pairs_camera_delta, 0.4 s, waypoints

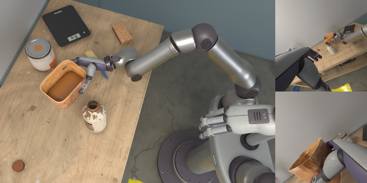R -256 -38 934, -60 77 -19, -80 -59 11, 98, tips 15 -3 137, 28 113 136, 6 109 138, -17 109 134. L 235 92 651, -10 41 91, 99 11 6, 106, tips 17 12 136, 28 -115 137, 5 -116 138, -18 -116 134. Camera 1901, 10 -41 -91

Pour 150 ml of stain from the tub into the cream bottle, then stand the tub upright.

R: position x=+14 y=-22 z=-37 rotation rx=+6.3 ry=-7.7 rz=-7.1 grip=-15 thumb thumb_x=+4 thumb_y=+39 thumb_z=+1 index index_x=+0 index_y=-19 index_z=+4 middle middle_x=+0 middle_y=-22 middle_z=-2 ring ring_x=+0 ring_y=-7 ring_z=+1 | L: position x=+0 y=+0 z=+0
